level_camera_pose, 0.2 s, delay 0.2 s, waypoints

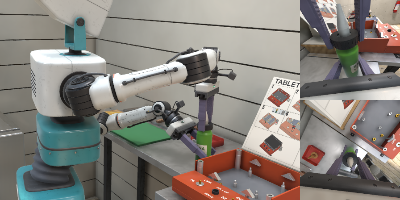R 218 410 1301, 0 100 0, -48 0 -88, 56. L 235 516 1289, 67 51 -54, -62 0 -78, 57. Base. Camera 572, 1 24 97, 100 -4 0
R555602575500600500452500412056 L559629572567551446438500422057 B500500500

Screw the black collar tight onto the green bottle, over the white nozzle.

R554603575500600500403500475066 L559629572567551446438500422052
